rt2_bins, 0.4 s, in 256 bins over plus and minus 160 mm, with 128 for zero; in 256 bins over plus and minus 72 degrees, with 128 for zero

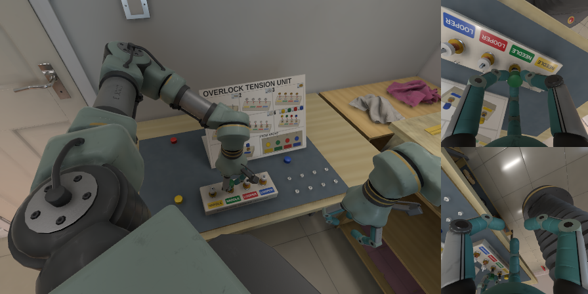R 464 1 137, 0 0 -100, -99 -12 0, 36, tips 0 -26 132, 23 13 133, -23 13 133. L 362 316 90, 0 -1 -100, -90 -45 0, 20, tips 0 19 146, 16 -9 146, -15 -9 146. Base. Head 47 46. Camera 80 60 662, 47 50 -73, 73 -68 0

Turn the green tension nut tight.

0 128 128 128 128 128 128 190 128 128 128 128 128 128 128 128 128 128 128 130 128 128 140 203 128 138 130 139 121 131 118 121 131 128 128 128 128 128
